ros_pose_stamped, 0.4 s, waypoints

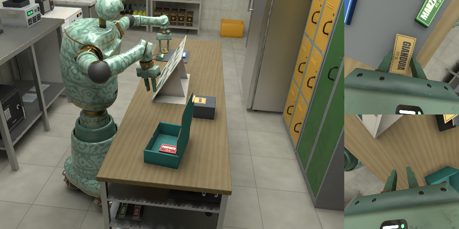R 417 -255 144, 17 0 -99, 92 -35 16, 26. L 356 670 22, 7 -23 -97, -96 -27 0, 48. Base. Camera 657 -1647 858, -8 85 -52, 99 12 4
right_pose: {position: {x: 0.4170, y: -0.2553, z: 0.1445}, orientation: {x: 0.819, y: 0.568, z: 0.069, w: 0.048}}
right_gripper: {position: 0.0263}
left_pose: {position: {x: 0.3556, y: 0.6703, z: 0.0221}, orientation: {x: 0.792, y: -0.598, z: 0.098, w: 0.072}}
left_gripper: {position: 0.0476}
base: {forward: 0.0000, left: 0.0000, turn_left: 0.000}

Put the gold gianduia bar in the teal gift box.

right_pose: {position: {x: 0.4172, y: -0.2548, z: 0.1446}, orientation: {x: 0.819, y: 0.568, z: 0.068, w: 0.048}}
left_pose: {position: {x: 0.3462, y: 0.6489, z: 0.0947}, orientation: {x: 0.811, y: -0.573, z: 0.104, w: 0.056}}
left_gripper: {position: 0.0448}
base: {forward: 0.0000, left: 0.0001, turn_left: 0.000}
